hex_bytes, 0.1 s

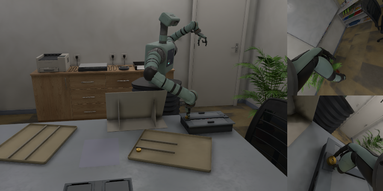R 300 650 1518, 0 100 1, 22 -1 98, 4, tips 2 32 101, 14 60 105, 5 36 55. L 555 253 2309, 0 100 0, -92 0 39, 34, tips 12 -7 105, 12 -72 105, 5 -37 62. Base. Camera 742, 0 31 95, 100 0 0

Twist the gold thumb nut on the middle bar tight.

8047FC803800800800EDF8037F080080381180180080080080080080080080080093A800800800800800800800800800800800800
